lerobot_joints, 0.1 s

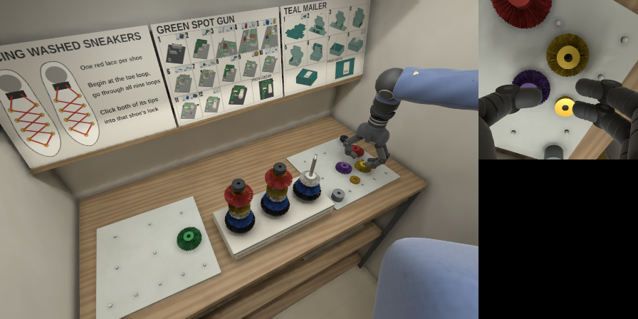R joints 126 28 -130 92 -69 31 -89, 831 -228 871, -2 0 -100, -55 -84 1, 37, tips 0 -30 158, 15 29 161, -15 29 160. Torso joints 447. Base. Camera 65 141 1542, 72 13 -68, 15 -99 -2
{"j1.pos": 126.5, "j2.pos": 28.3, "j3.pos": -130.2, "j4.pos": 92.4, "j5.pos": -68.5, "j6.pos": 31.4, "j7.pos": -88.5, "grip.pos": 24, "thumb_x.pos": 0.0, "thumb_y.pos": -30.4, "thumb_z.pos": 158.3, "index_x.pos": 15.2, "index_y.pos": 29.1, "index_z.pos": 160.6, "middle_x.pos": -15.2, "middle_y.pos": 28.7, "middle_z.pos": 160.5, "t1.pos": 447.5, "forward.pos": 0.0, "left.pos": 0.0, "turn_left.pos": 0.0}

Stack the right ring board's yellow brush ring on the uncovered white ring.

{"j1.pos": 125.5, "j2.pos": 28.5, "j3.pos": -131.8, "j4.pos": 89.2, "j5.pos": -68.3, "j6.pos": 31.0, "j7.pos": -91.9, "grip.pos": 24, "thumb_x.pos": 0.0, "thumb_y.pos": -31.1, "thumb_z.pos": 158.4, "index_x.pos": 15.2, "index_y.pos": 29.2, "index_z.pos": 160.5, "middle_x.pos": -15.2, "middle_y.pos": 28.7, "middle_z.pos": 160.4, "t1.pos": 447.6, "forward.pos": 0.0, "left.pos": 0.0, "turn_left.pos": 0.0}
